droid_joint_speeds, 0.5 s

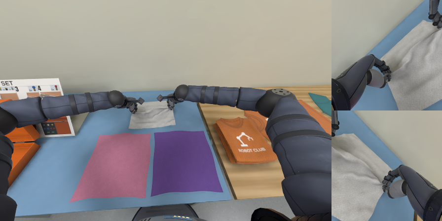R joints 86 28 -100 89 53 -57 64, 630 -64 37, 1 1 -100, 98 20 1, 0, tips 16 42 122, 23 57 125, 7 57 124, -10 43 56, -22 42 51. L joints 90 42 -106 100 50 -55 70, 609 166 38, 2 0 -100, -100 8 -2, 0, tips 16 -42 122, 23 -56 124, 6 -56 124, -10 -42 56, -22 -42 51. Torso joints 619. Base. Head -3 46. Camera 131 -4 532, 70 -4 -72, -5 -100 0

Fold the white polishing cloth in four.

[0.12, -0.01, 0.03, -0.04, 0.14, 0.02, -0.18, 1.00, 0.000, 0.000, 0.000, 0.000, 0.000, 0.000, 0.000, 0.000, 0.000, 0.000, 0.000, 0.000, 0.000, 0.000, 0.000, 0.11, 0.02, 0.06, 0.06, 0.08, -0.17, 0.03, 1.00, 0.000, 0.000, 0.000, 0.000, 0.000, 0.000, 0.000, 0.000, 0.000, 0.000, 0.000, 0.000, 0.000, 0.000, 0.000, 0.002, 0.000, 0.000, 0.000, 0.00, 0.00]
